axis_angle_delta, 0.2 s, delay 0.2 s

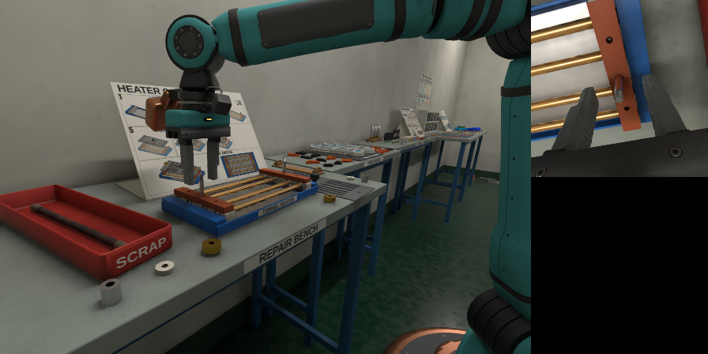R 362 587 88, 0 0 -100, -46 89 0, 44. Camera -136 673 217, 89 -39 -25, -40 -92 3

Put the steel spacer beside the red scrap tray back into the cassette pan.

position: -5.4 3.9 3.2; rotation: -0.87 0.47 0.10 0.1
